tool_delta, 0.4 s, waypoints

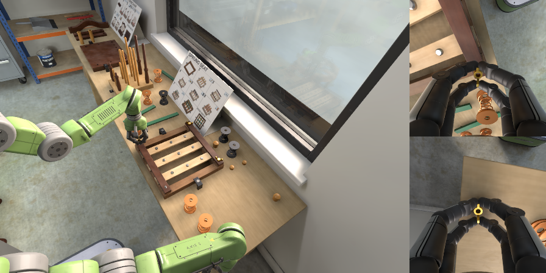R 134 893 185, 0 100 0, -70 0 72, 0, tips 18 -5 146, 18 8 146, -18 7 146, -18 -6 146. L -234 823 679, 0 100 0, -98 0 -20, 0, tips 18 7 146, 18 -6 146, -18 -6 146, -18 7 146. Base. Camera 911, 7 75 66, 100 -9 0

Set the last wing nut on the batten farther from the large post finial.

R500504482t500525484i500464476m500464475r500536474 L500500500500500500501t500475484i500537473m500536474r500464475 B500500500
